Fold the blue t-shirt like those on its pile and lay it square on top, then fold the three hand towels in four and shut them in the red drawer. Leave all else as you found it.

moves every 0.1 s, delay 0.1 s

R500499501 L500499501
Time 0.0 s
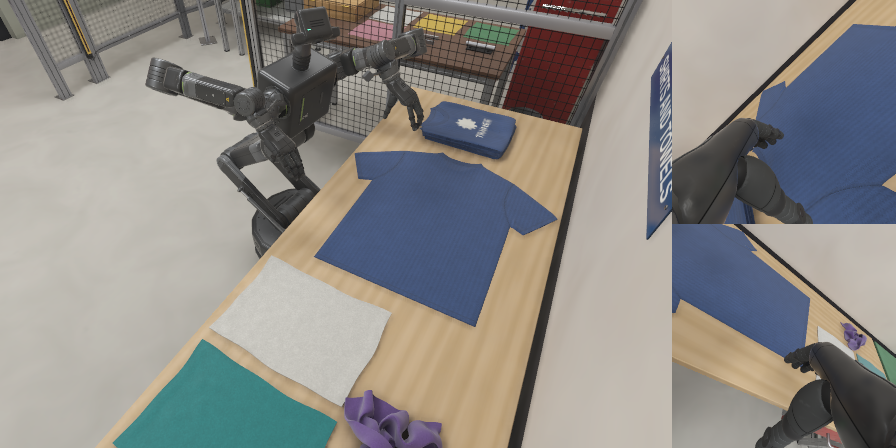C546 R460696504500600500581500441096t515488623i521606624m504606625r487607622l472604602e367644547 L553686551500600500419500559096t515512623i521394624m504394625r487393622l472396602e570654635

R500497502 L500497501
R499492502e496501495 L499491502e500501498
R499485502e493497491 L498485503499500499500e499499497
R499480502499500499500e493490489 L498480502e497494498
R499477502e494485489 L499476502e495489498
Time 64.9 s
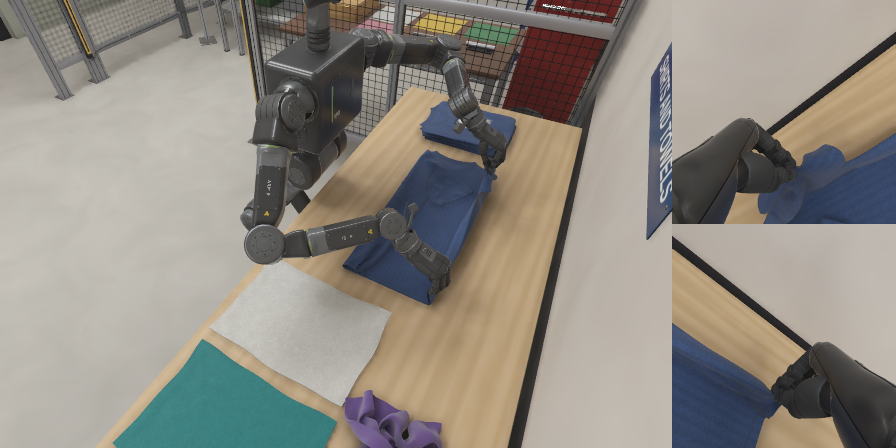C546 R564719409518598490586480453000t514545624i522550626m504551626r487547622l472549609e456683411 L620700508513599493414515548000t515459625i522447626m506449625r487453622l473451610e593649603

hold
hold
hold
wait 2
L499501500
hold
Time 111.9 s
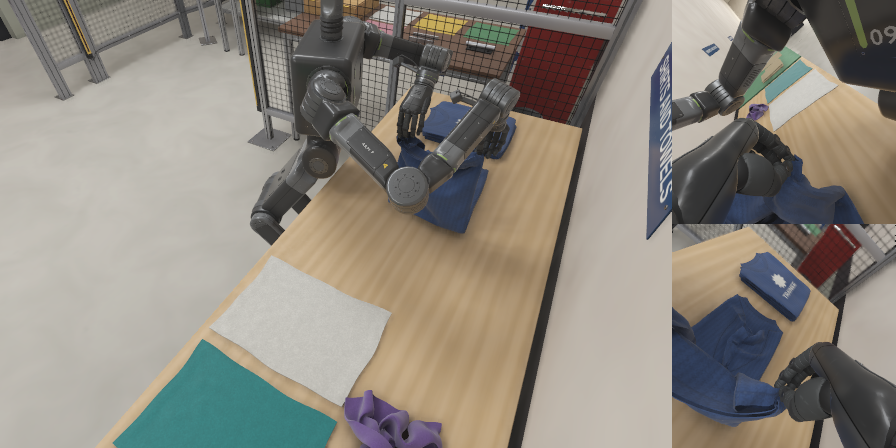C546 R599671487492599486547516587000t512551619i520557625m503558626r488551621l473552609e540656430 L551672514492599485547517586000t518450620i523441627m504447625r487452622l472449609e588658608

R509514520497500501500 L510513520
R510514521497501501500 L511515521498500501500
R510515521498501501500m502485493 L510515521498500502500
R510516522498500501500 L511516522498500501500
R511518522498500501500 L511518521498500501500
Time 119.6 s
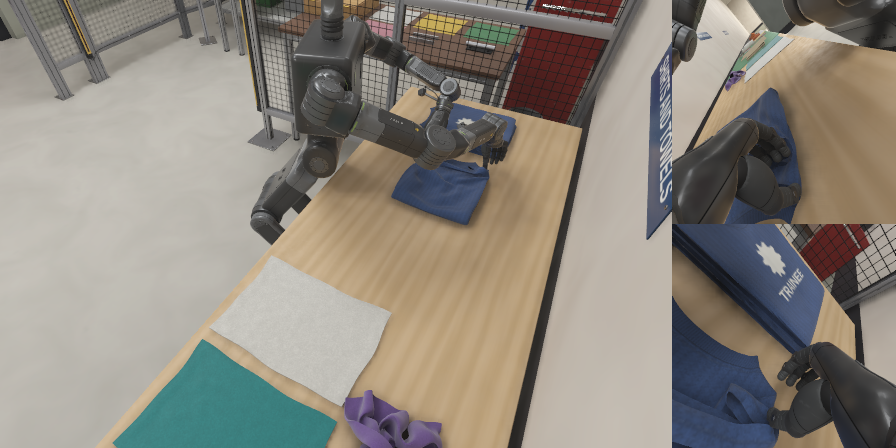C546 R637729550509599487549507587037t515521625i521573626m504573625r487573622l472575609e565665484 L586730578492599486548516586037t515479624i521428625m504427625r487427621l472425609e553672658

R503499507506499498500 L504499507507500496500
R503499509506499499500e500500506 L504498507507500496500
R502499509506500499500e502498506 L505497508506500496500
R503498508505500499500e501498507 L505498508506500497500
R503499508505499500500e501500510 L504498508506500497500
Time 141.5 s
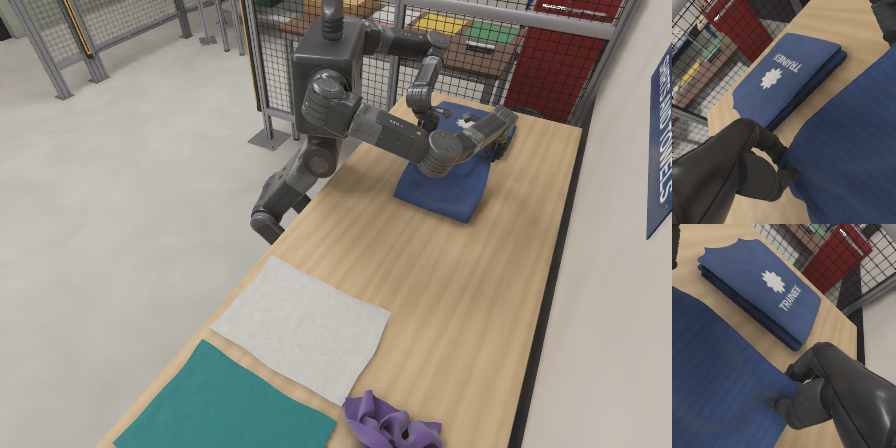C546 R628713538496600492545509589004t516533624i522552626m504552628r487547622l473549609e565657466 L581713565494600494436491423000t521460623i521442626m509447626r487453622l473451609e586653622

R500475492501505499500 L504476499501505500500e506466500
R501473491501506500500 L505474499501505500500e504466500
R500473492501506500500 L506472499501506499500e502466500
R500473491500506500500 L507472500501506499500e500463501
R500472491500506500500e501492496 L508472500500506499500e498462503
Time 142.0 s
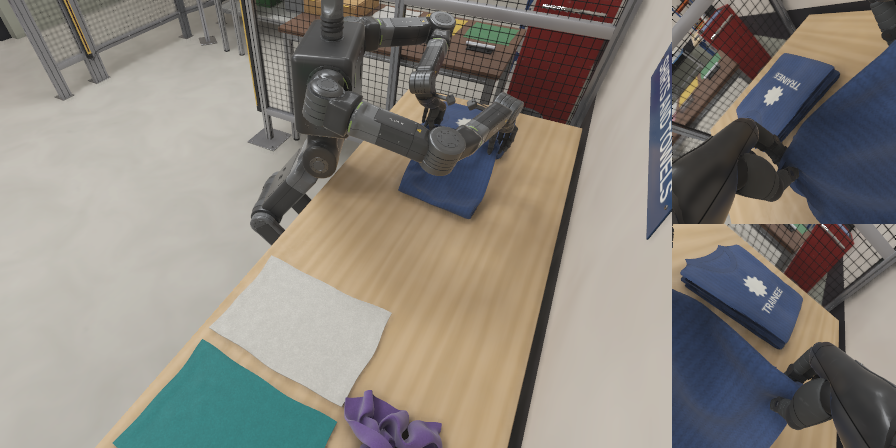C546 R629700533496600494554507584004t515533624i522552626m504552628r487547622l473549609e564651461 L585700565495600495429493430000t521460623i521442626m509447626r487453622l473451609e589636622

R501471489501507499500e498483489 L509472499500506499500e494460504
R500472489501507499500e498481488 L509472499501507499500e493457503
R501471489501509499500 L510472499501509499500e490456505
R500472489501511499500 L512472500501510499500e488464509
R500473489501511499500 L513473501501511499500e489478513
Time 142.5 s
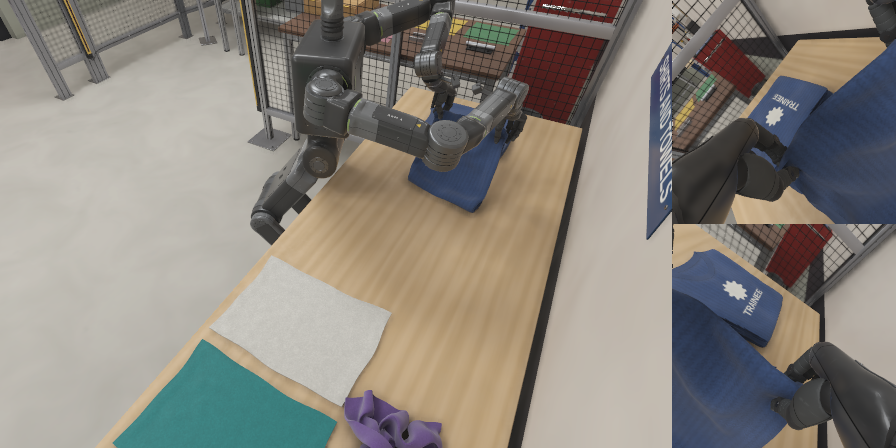C546 R630686528497600496564505576004t515533624i522552626m504553628r487547622l473549609e563643455 L590686565496600497420495440000t522460623i521442626m509448626r487453622l473451609e586614624

R500474489501511499500 L514473501501511499500e490486515
R500474489501511499500 L515474500500511498500e490489515
R500474489500511499500 L516475500500511498500e490491515
R500475489500510499500 L516476501500510499500e491494515
R499476489501510499500 L516476501500510499500e491494514
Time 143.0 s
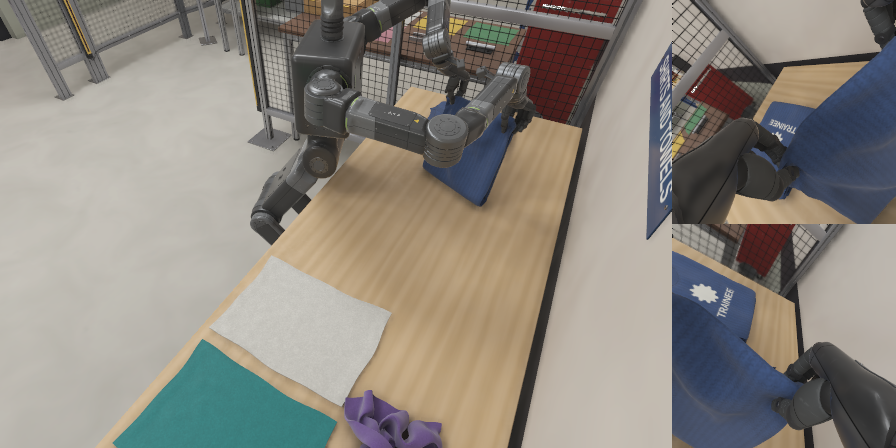C546 R631672522498600498579503562004t514533624i522552626m504553628r487547622l473549609e561636450 L598672565498600499410498457000t522459623i521442626m508448626r487453622l473451609e580605631

R499479489501510500500 L516479501500509498500
R499480490500509500500 L516480501501509498500
R499481491500508499500 L515481501501509499500
R499484492500507499500 L513484501500507499500
R499490494500505500500 L508490500500504499500
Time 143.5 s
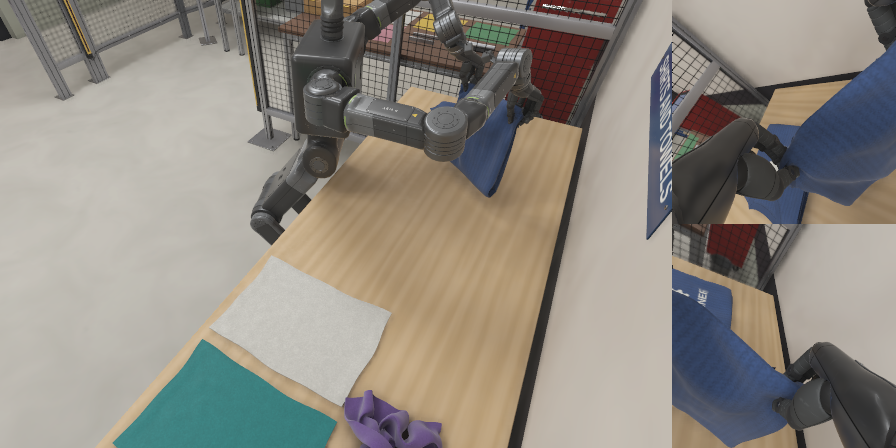C546 R631661517499600500588501547004t513534624i522552626m504553628r487547622l473549609e560630448 L608661566499600500403499474000t523459623i521442626m508448626r487453622l473451609e576603637

R499495498500502500500
L499498500
hold
hold
hold
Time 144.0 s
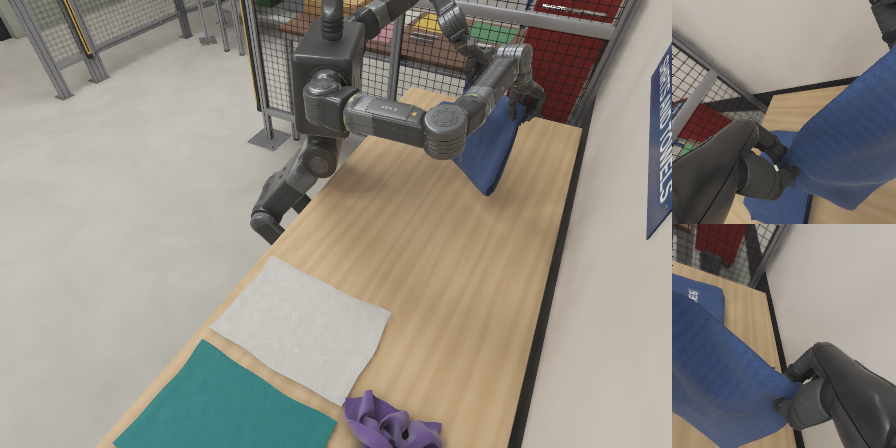C546 R631659516500600500590501543004t512534624i522552626m504554628r487547622l473549609e559628447 L610659566500600500403500477000t523459623i521442626m508448626r487453622l473451609e575603639

hold
hold
hold
hold
hold
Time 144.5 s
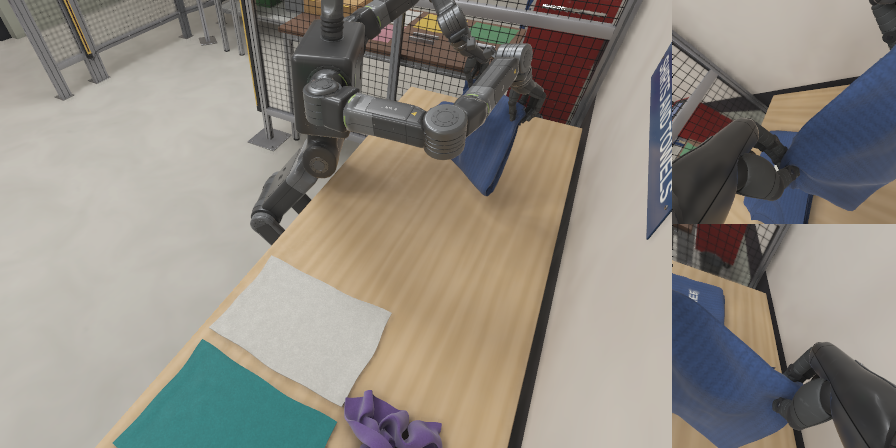C546 R631659516500600500590501543004t512534624i522552626m504554628r487547622l473549609e559628447 L610659566500600500403500477000t523459623i521442626m508448626r487453622l473451609e575603639

hold
hold
hold
hold
hold
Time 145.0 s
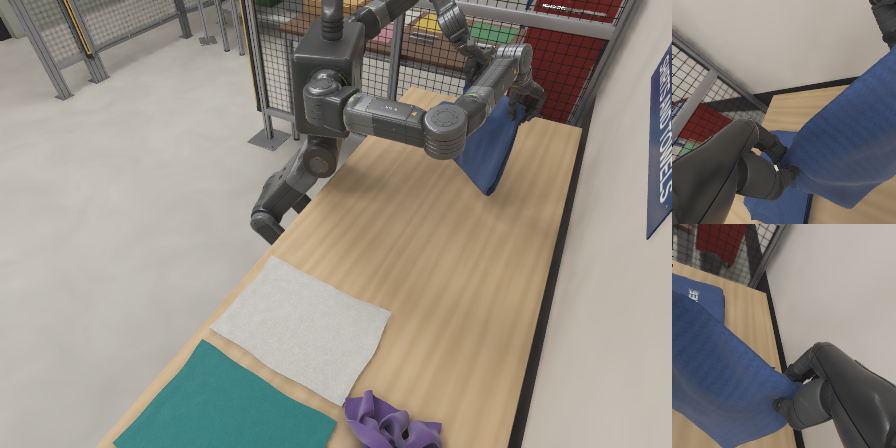C546 R631659516500600500590501543004t512534624i522552626m504554628r487547622l473549609e559628447 L610659566500600500403500477000t523459623i521442626m508448626r487453622l473451609e575603639

hold
hold
hold
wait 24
R500496498500503500500 L506496499500503500500
R502493496500506500500 L514493499500507500500
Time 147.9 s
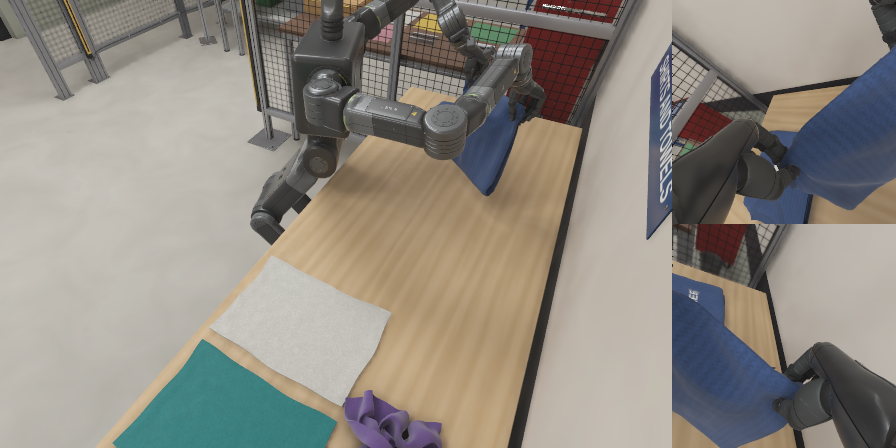C546 R631659516500600500590501543004t512534624i522552626m504554628r487547622l473549609e559628447 L610659566500600500403500477000t523459623i521442626m508448626r487453622l473451609e575603639

R504491495500508500500 L519491499500508500500
R505491494500509500500 L521491499500508500500
R505491494500509499500 L521491498499509500500e499501503
R505491494500510499500 L522491498499510500500e499501502
R505491495500510500500 L523491498500510499500
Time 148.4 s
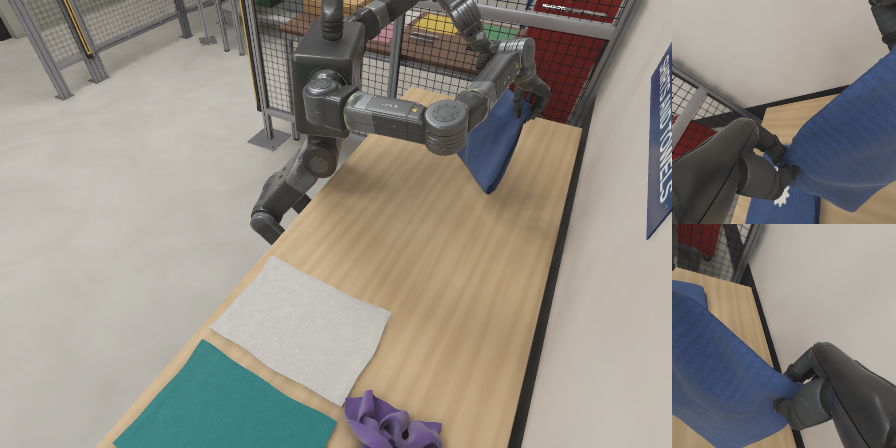C546 R634655513500600500595500530004t512534624i522552626m504554629r487547622l473549609e560626448 L620655565499600500400499491000t523459623i521442626m508448626r487453622l473451609e575604640

R506492495500510500500 L524492499500510499500
R506492496500511500500 L526493498499511499500
R506494495500511500500 L526494498499511500500
R506495495500511500500 L526496498500511500500
R506497496500510500500 L526497498500511499500
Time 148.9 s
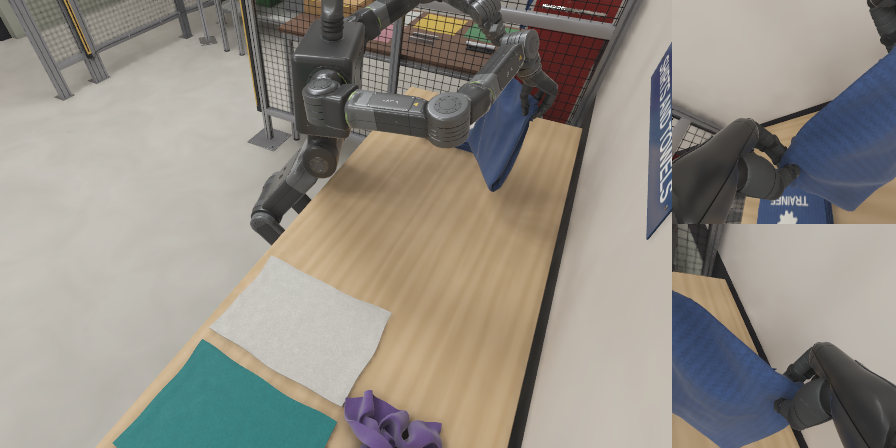C546 R638652511500600500599500511004t510534624i522551626m504554629r487547622l473549609e561623451 L634652565499600500401499511000t524458623i521442626m508449626r487453622l473451609e576606640

R506498496500510499500 L526497497499510499500e506505493
R506499497500510500500 L526498498499510499500e506502491
R507498498500510500500 L525499498500510499500e508505489
R508498500500510500500 L526499498500509500500e509508487
R508499501499509500500 L525499498500509500500e509508486
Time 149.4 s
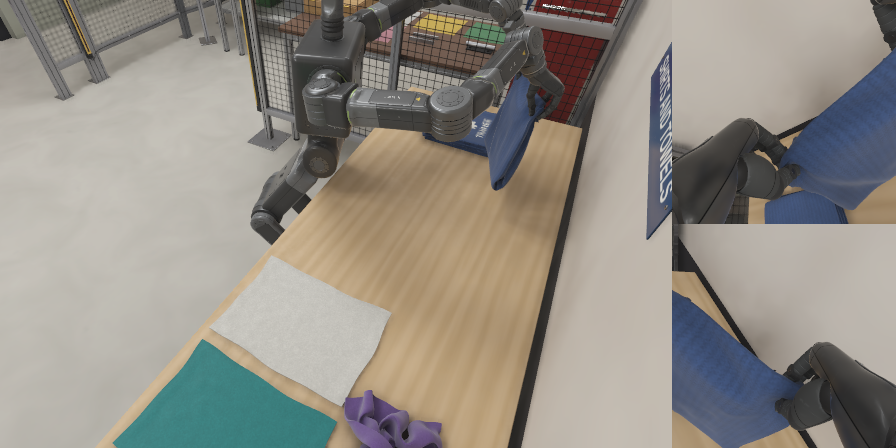C546 R642652510500600501600500493003t509534624i522550626m504554629r487548622l473549609e563621455 L649652564500600500405500530000t524458623i521442626m508449626r487453622l473451609e580609636

R508499502499509500500 L523499497500509499500e509506485
R507498502500509499500 L522498497500508499500
R506498502500508499500 L521498498500508499500
R506499502500507500500 L520498498500507499500
R506498502500506500500 L517498498499506500500
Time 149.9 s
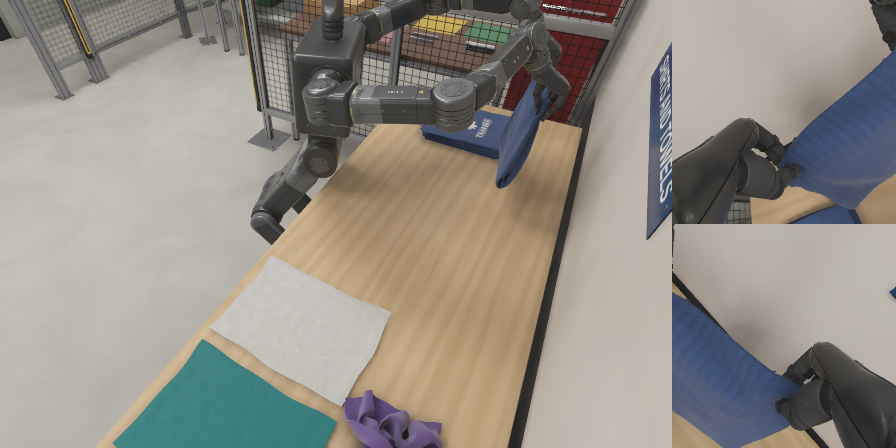C546 R647652511501600500597499476003t508534623i522550626m504554629r487548622l473549609e566620463 L662652563499600500411499545000t525458623i521442626m508449626r487453622l473451609e584613628

R503498501500504500500 L509499498500504500500
L502499499
L498498499500500499500
hold
L498498500
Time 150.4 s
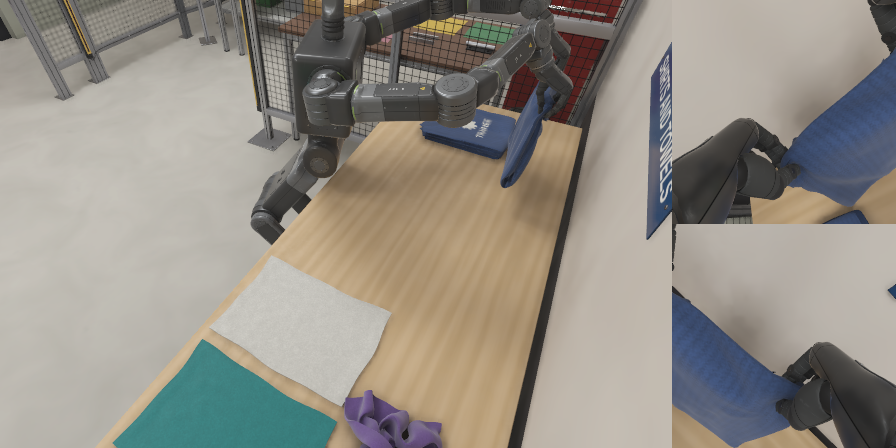C546 R649651511500600500596500471003t508534623i522550625m504555629r487548622l473549609e567619466 L668652562500600500414500550000t525458622i521442626m508450626r487453622l473451609e586615623

hold
L499498500
L499498500
R498499500
hold
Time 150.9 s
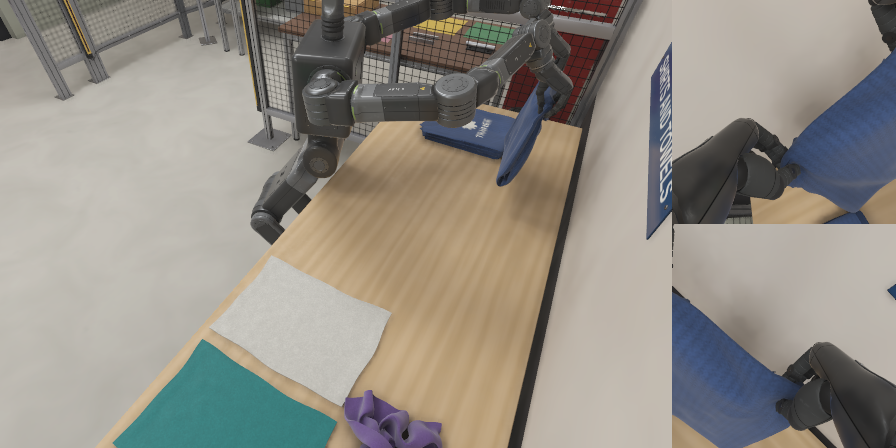C546 R649651511500600500596500471003t508534623i522550625m504555629r487548622l473549609e567619466 L668652563500600500414500550000t525458622i521442626m508450626r487453622l473451609e586615624

hold
hold
hold
hold
hold
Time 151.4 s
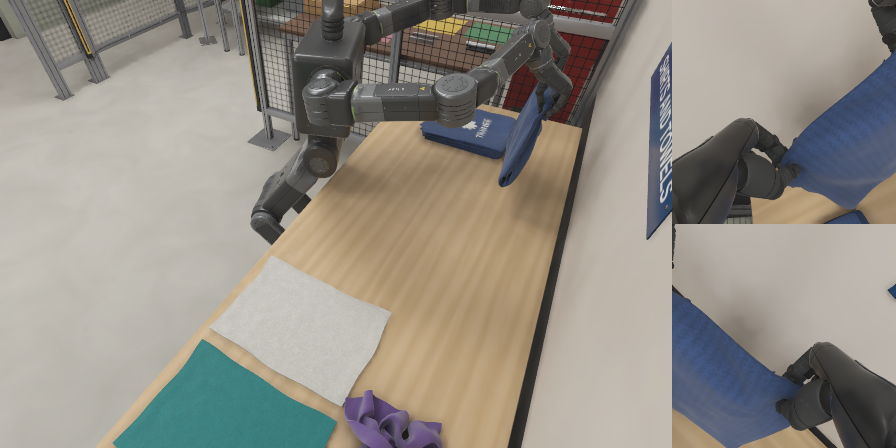C546 R649652512500600500596500471003t508534623i522550625m503555629r487548622l473549609e567619466 L668652563500600500414500550000t525458622i521442626m508450626r487453622l473451609e586615624

hold
hold
B500504499
B500512497
B499521495
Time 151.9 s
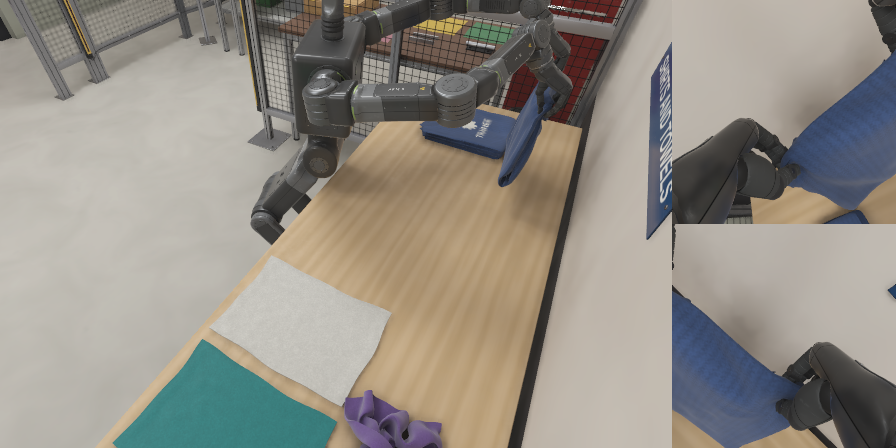C546 R649652512500600500596500471003t508534623i522550625m504555629r487548622l473549609e567619467 L668652563500600500414500550000t525458622i521442626m508450626r487453622l473451609e586615624

B499530493
B499538491
B499545489
B499551487
B500556485
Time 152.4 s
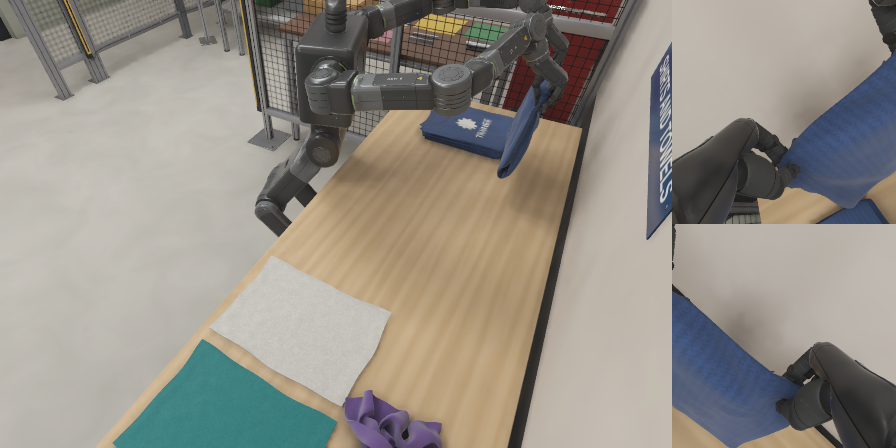C546 R650651524500600500595500468003t508534623i522550625m503555629r487548622l473549609e567619482 L671652575500600500415500553000t525458622i521442626m508450626r487453622l473451609e591615638

B500559485
B499560485
B499561485
B499560485
B499558486
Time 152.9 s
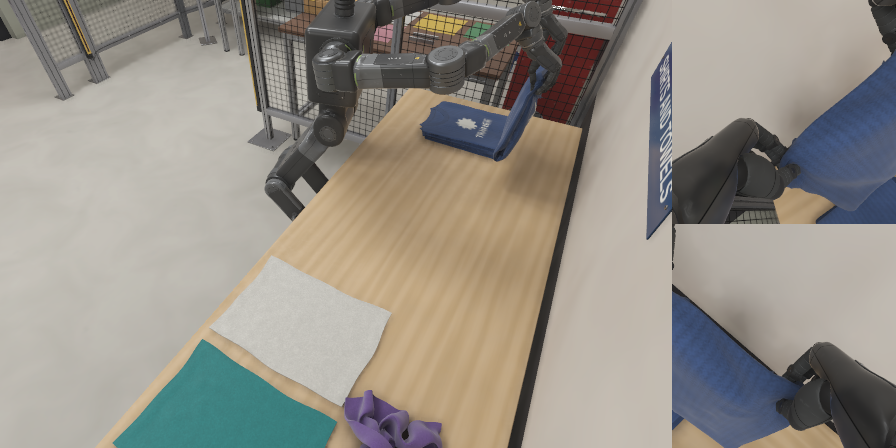C546 R655652547500600500593500463002t508534623i522549625m504555629r487548622l473549609e569619508 L678652596500600500418500557000t525458622i521442626m508450625r487453622l473451609e602615664

Ri496475486 B499555486
B499549487
B499542489
B499535492
B499527494
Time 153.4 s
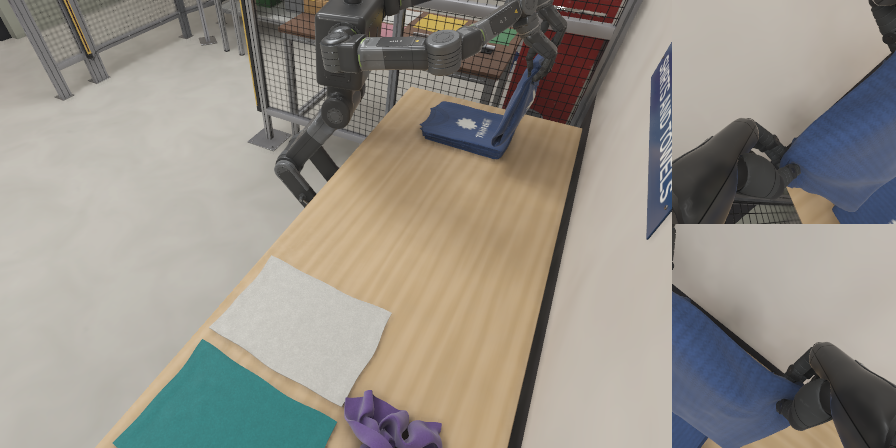C546 R660652567500600500591500458002t507534623i521549625m504555629r487549623l473549609e572619532 L685652615500600499421500561000t525458622i521442626m508450625r487453622l473451609e612614685

B499518495
B500509497
hold
hold
hold
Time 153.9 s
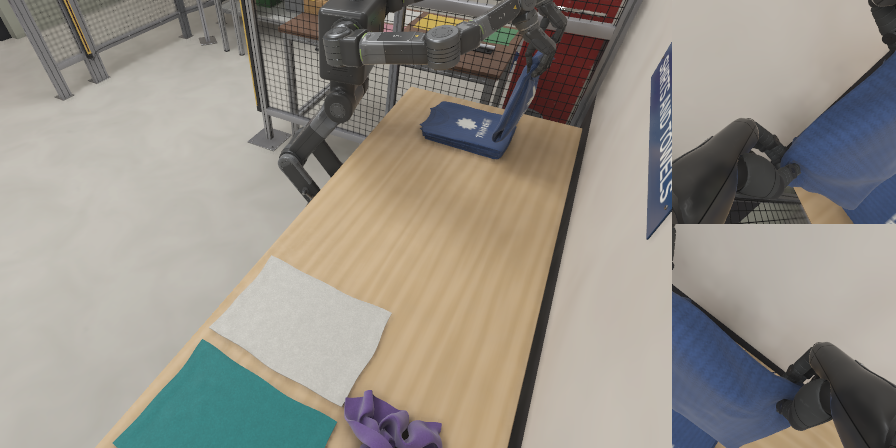C546 R661651572500600500590500457002t507534623i521549625m504555629r487549623l473549609e573619539 L687651620500600500422500563000t525458622i521442626m508450625r487453622l473451609e616614692

hold
hold
hold
hold
hold
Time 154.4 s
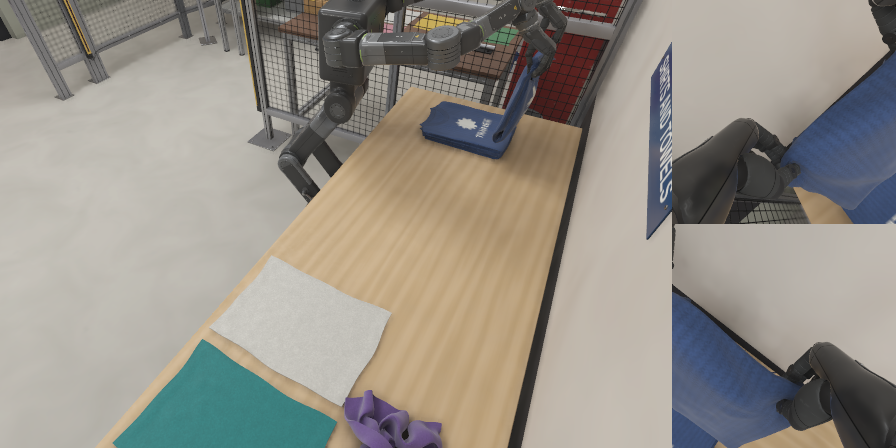C546 R661652572500600500590500457002t507534623i521549625m504555629r487549623l473549609e573619539 L687652620500600500422500562000t525458622i521442626m508450625r487453622l473451609e616615692

hold
hold
hold
hold
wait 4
R505503497498500496500 L505502498497500497500
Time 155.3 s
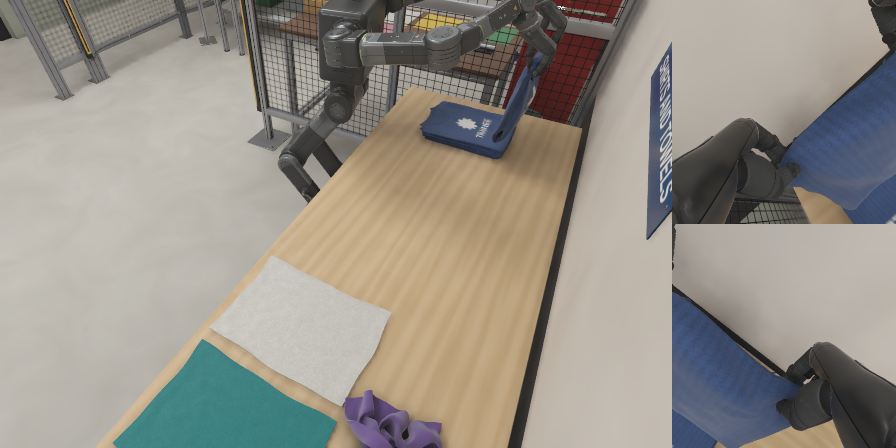C546 R661652572500600500590500457002t507534623i521549625m504555629r487549623l473549609e573619539 L687652620500600500422500563000t525458622i521442626m508450625r487453622l473451609e616615692

R512507495496500493500 L512507496495500493500
R514510495496500491500 L515510495494500491500
R512511496496501490500 L513511495493500491500
R508513497495501490500 L509512497493500491500
R504514498495500490500 L505514499493500491500
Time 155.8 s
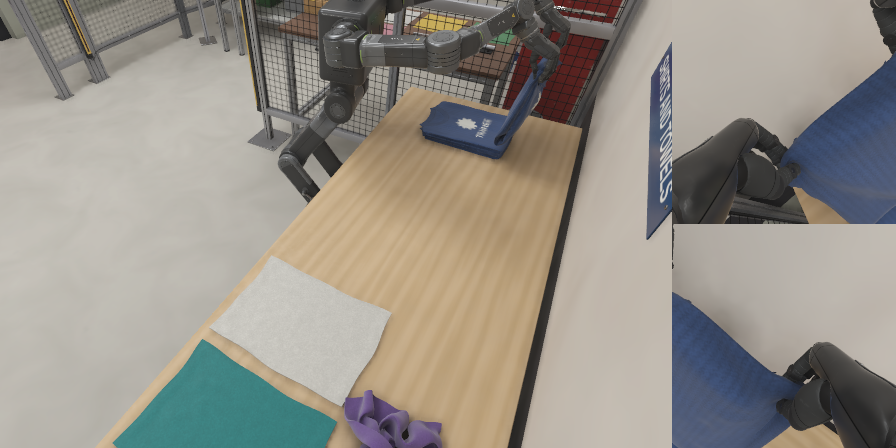C546 R668656570512599494589486457002t507535623i521549625m503555629r487549623l473549609e574622539 L694656618511599491423514562000t525458622i521442626m508450625r487453622l473451609e616619694

R499517500496500491500 L500516500494500492500
R496519501497500493500 L497519501495500494500
R494521502497500494500 L494521502496500495500
R491522503498500495500e498510494 L491522504496500495500e496510513
R489517504498500496500 L489517505497500496500
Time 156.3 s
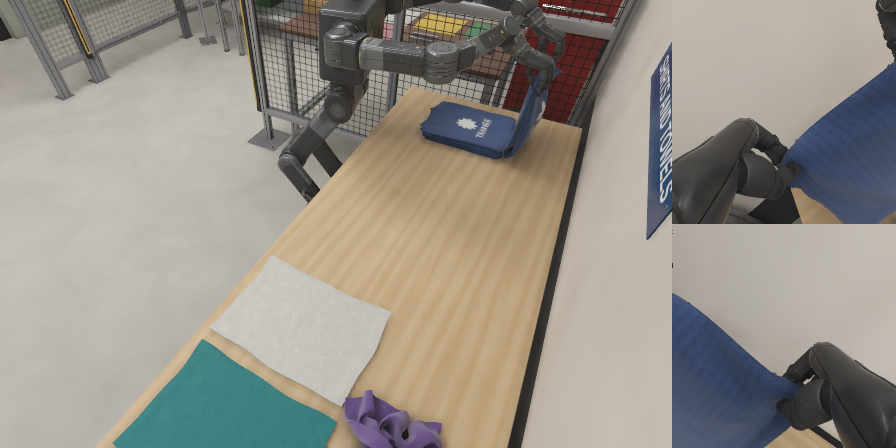C546 R669666570527595487586470458002t507535623i521549625m503555629r487549623l473549609e573629536 L695666618523595481426530560000t526457622i521441626m508450625r487453622l473451609e616626702

R487511505499500497500 L486511506498500498500
R483507508499500498500 L482507508499500499500
R479505510 L479505510499500499500
R476504512500500499500 L476504512499500499500
R474504512500500499500 L475504513499500499500
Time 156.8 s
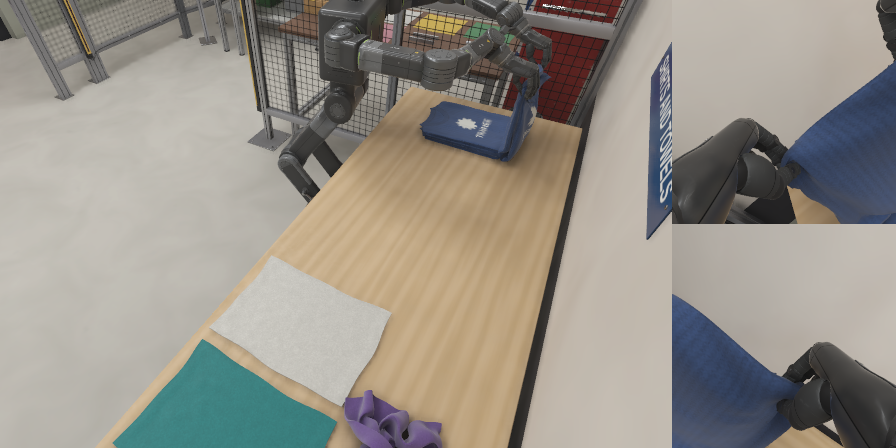C546 R661672574532594485584465459002t507535623i521549625m503555629r487549623l473549609e571632533 L688672622527594478427535559000t526457622i521441626m508450625r487453622l473451609e613629712

R474504513499500499500e498501497 L475504513499500499500
R475505513499500499500 L475505512
R477507512 L476507512500500499500
R478510510 L478509511
R479511509500501499500 L480511510
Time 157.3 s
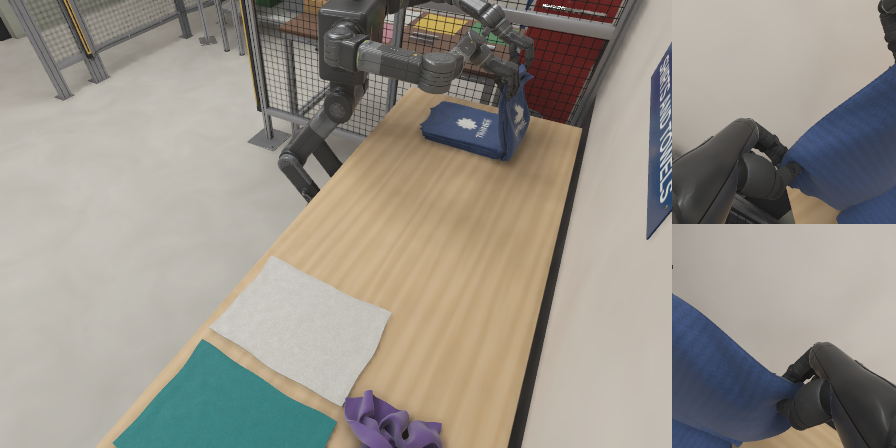C546 R649676581534593484583463460002t507535623i521549625m503555629r487549623l473549609e570634531 L675676629529593476428538558000t526457622i521441626m508450625r487453622l473451609e607633724

R480512509e501506502 L480512510499500499500t496464478
R481513510499500499500e502505503 L480514510
R480515510e502508504 L480515510
R480516510e502510504 L481515509i498528487
R481515509500500499500e502510505 L482515509500500499500
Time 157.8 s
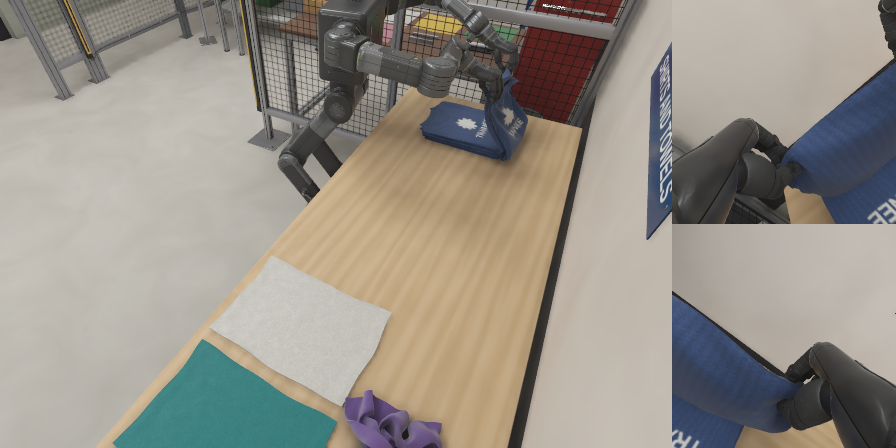C546 R639683587535592483583461460002t507535623i521549625m503555629r487549623l473549609e571638532 L665683634530592475428539558000t526457622i521441626m508451625r487453622l473451609e601638732

R482516509 L482517508
R483516509 L482515508
R483516508 L482515508499500500500
R483515508499500499500 L483515508
R483515508 L484515508
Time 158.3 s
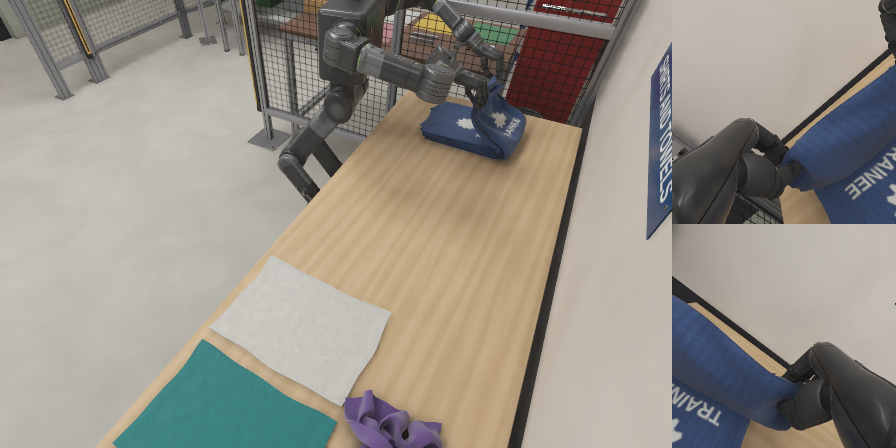C546 R630692592536592483582460459002t507535623i521549625m503555629r487549623l473549609e571644535 L656692639531592475429540558000t527457622i522441627m508451625r487453622l473451609e595642738

R484515507e502509507 L484515508500500499500
R485514506 L486514507
R485514507 L486514506
R486515507500500499500 L486515506
R487514506 L486514506i497529486
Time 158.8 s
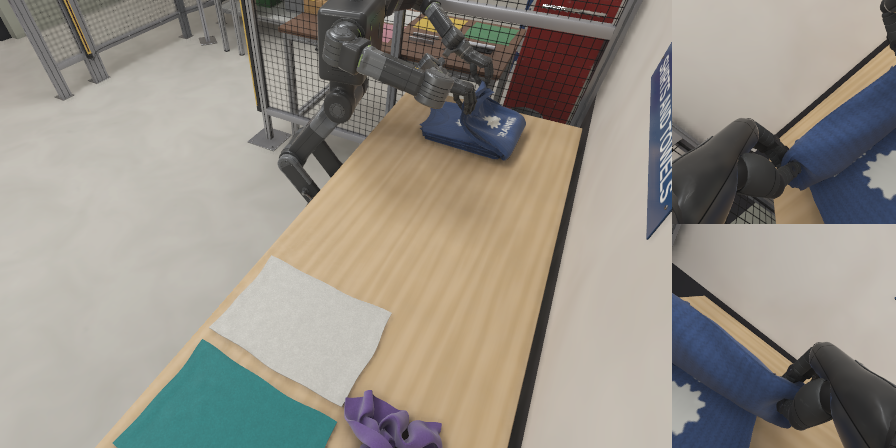C546 R622700596537591482582459460002t507535623i522549625m503555629r487549623l473549609e572650538 L649700644532591474429541557000t527457622i522441627m508452625r487453622l473451609e590646742

R487514506 L487514506
R488513505 L488513506499501499500
R489513505e501508507 L489513505
R490511504 L490511504500500500500
R493507502 L493507502
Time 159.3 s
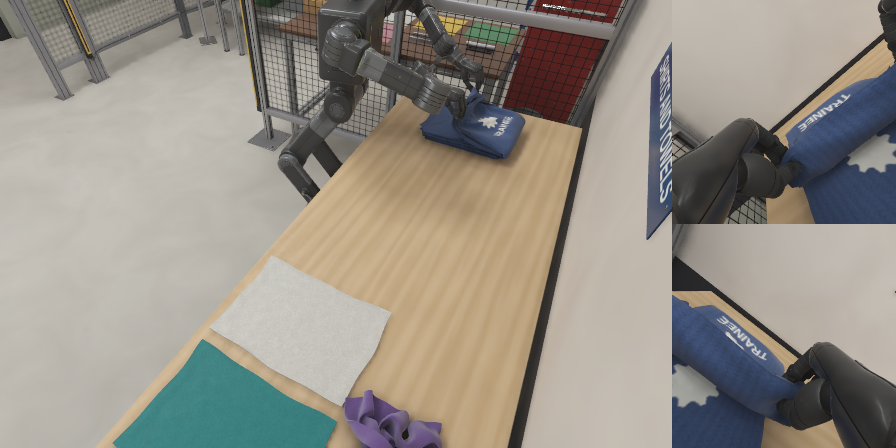C546 R616708599538591482582458460002t507535623i522549625m503555629r487549623l473549609e572656542 L643708647533591473430542557000t527456622i521441627m507452625r487453622l473451609e586649744

hold
Lm498510494
hold
Lm499510494
R499498500 Lt495465478i498530486m502509495
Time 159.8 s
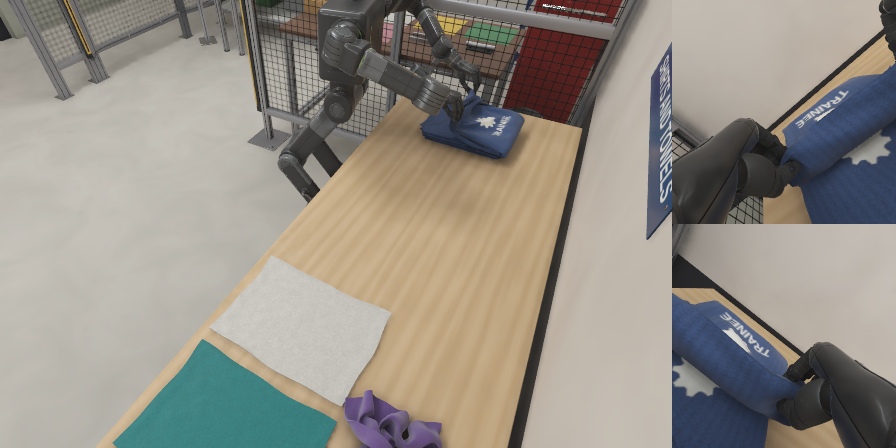C546 R615710600538591482582458460002t507535623i522549625m503555629r487549623l473549609e572658542 L641710648533591474430542557000t527455622i521440627m503454624r487453622l473451609e585650745

L499498500i498531486
hold
hold
Li498532485
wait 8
R497502501 L496502502
R494505503500499499500 L493505504500499500500
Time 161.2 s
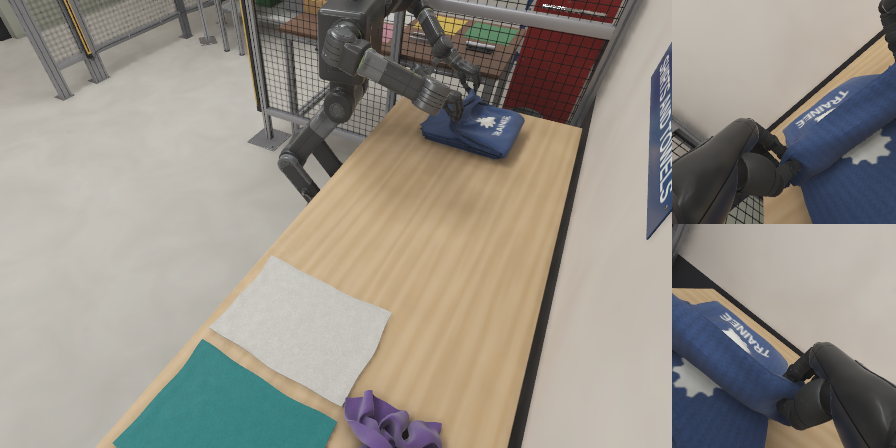C546 R615710600538591482582458460002t507535623i522549625m503555629r487549623l473549609e572658542 L641710648533591474430542557000t527454622i520439627m503456623r487453622l473451609e585650745

R492508505 L491507506e496499503
R492508506500499500500 L491508506500498499500
R491508505i496474486 L491508506
R491508505500499500500 L489508506500499500500
R490509505t513543477 L489508505500499501500
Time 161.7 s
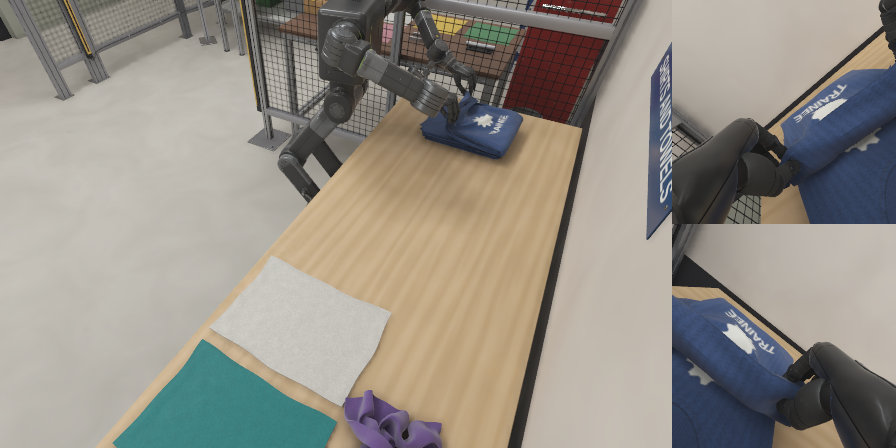C546 R612714603538591482582458461002t507535623i522550625m503555629r487549623l473549609e572661545 L637714651534590474429543556000t527454622i520439627m503456623r487453622l473451609e583650746

R490508504500499501500 L489507504
R491507503e500504505 L490507504501500501500
R492506503e501503505 L492506504501500501500
R495503502 L495503503
hold
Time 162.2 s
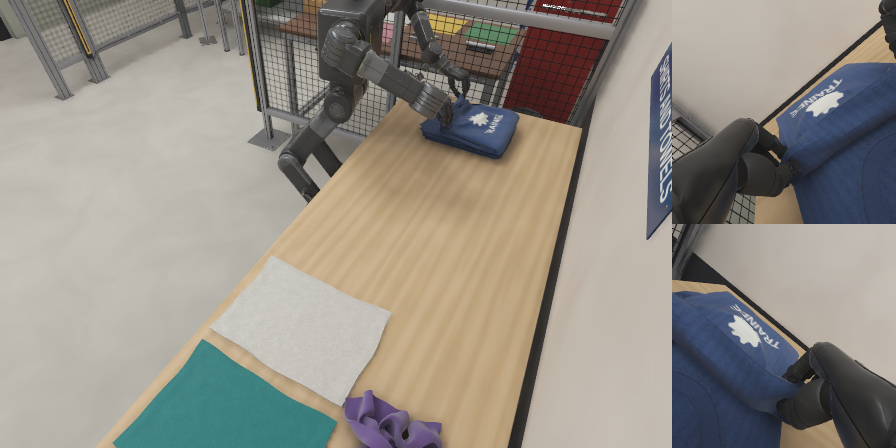C546 R607719605538591482583458462002t507535623i522550625m503555629r487549623l473549609e572664547 L632719653533591475428541556000t527454622i520439627m503456623r487453622l473451609e581651748

L499499499
hold
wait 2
R499500499
L499500499
hold
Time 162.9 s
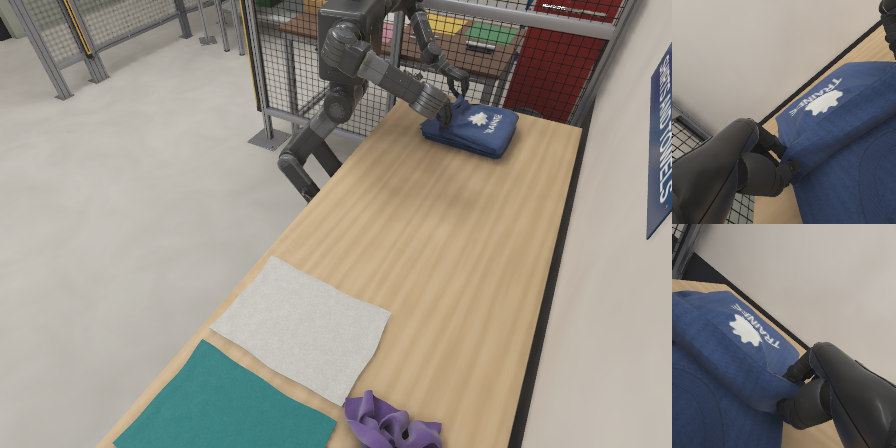C546 R607719606538591482583459462002t507535623i522550625m503555629r487549623l473549609e572665548 L632719654532591475428541556000t527454622i520439627m503456623r487453622l473451609e580651748

hold
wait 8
R497499500501500501500 L499499500
R494499501 L497499501501500501500
R491500503501500501500 L496499501
R491500504501500501500 L495499501501499501500
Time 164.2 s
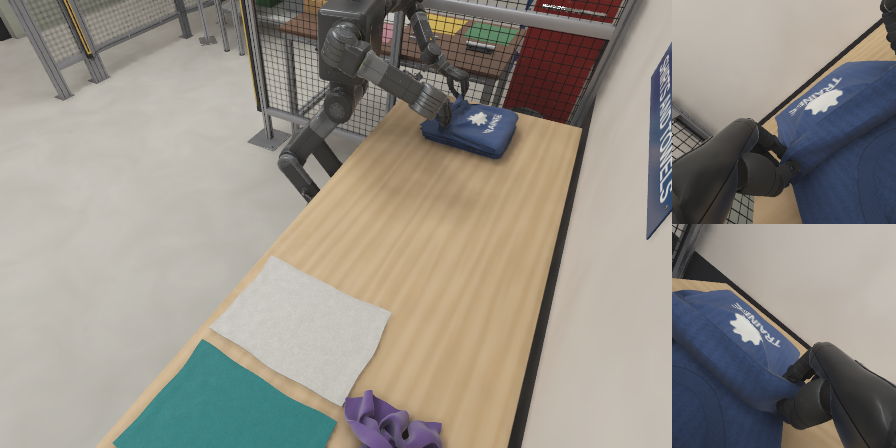C546 R606719606537592483583460462002t507535623i522550625m503555629r487549623l473549609e571665547 L631719654532591475427540556000t527454622i520439627m503456623r487453622l473451609e580651748

R491499504501500501500 L495499501502499501500
R491499503501500502500 L495499501502500501500
R491500503 L496499501501500501500
R492500502501500501500 L497499501
L498499500
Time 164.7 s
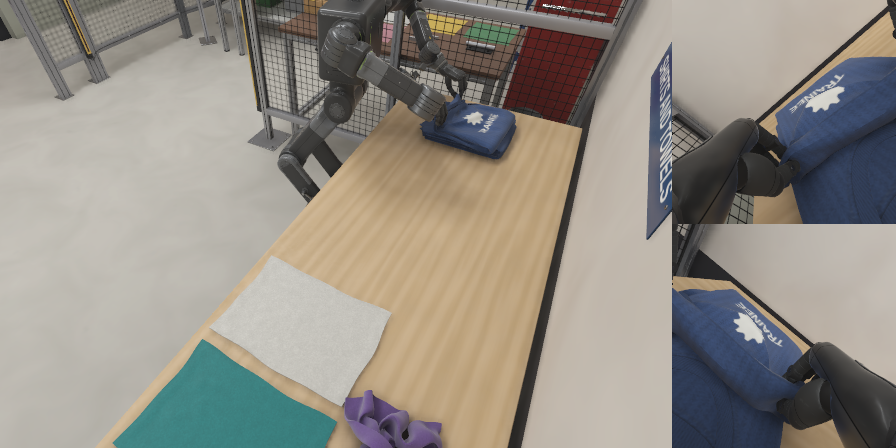C546 R601719608534593484584462461002t507535623i522550625m503555629r487549623l473549609e571667549 L629719655530593477426538556000t527454622i520439627m503456623r487453622l473451609e580650748

R498499499
hold
hold
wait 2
R503492497e503492498 L503493497501500501500
R508486495500500501500 L506486495501501501500
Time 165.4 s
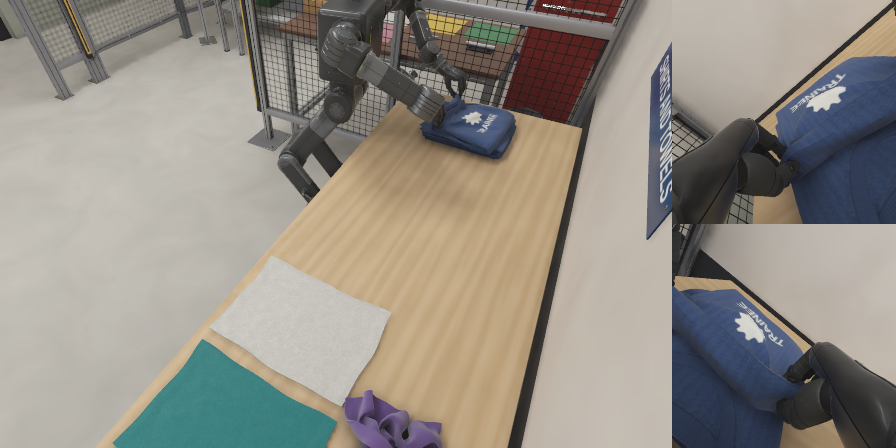C546 R600719608534593485584463461002t507535623i522550625m503555629r487549623l473549609e571668549 L629719655530593477426537556000t527454622i520439627m503456623r487453622l473451609e580650749

R511483493 L508482494
R511482492500501501500 L509481494501501501500
R511481493 L509481494
R512481493501500501500 L509481493501501501500
R513480492501500501500e502484492 L510481493m502507496
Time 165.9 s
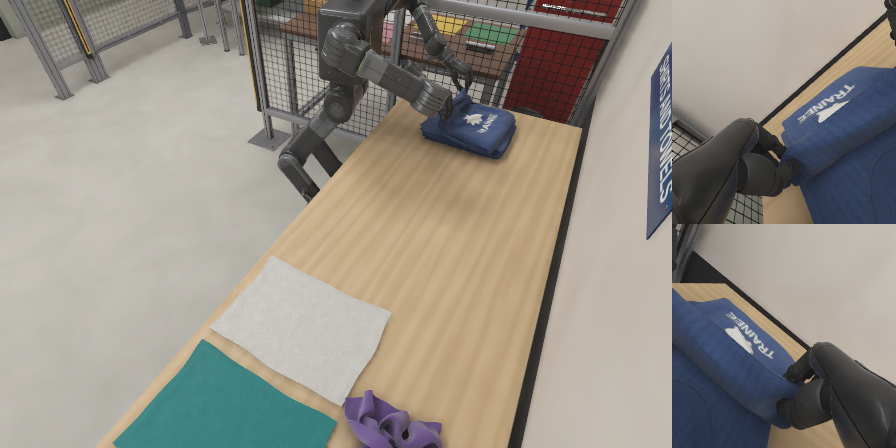C546 R607710605532593485585464460002t507535623i522549625m503555629r487549623l473549609e572661545 L634710652528594478427535558000t527454621i520439627m503456623r487453622l473451609e581647748

R513481492500501501500e503483494 L511481493500501501500
R514480491 L512480492500501501500
R514480492 L513480492501501501500
R515480491501500501500 L513479492
R515479491 L514479492
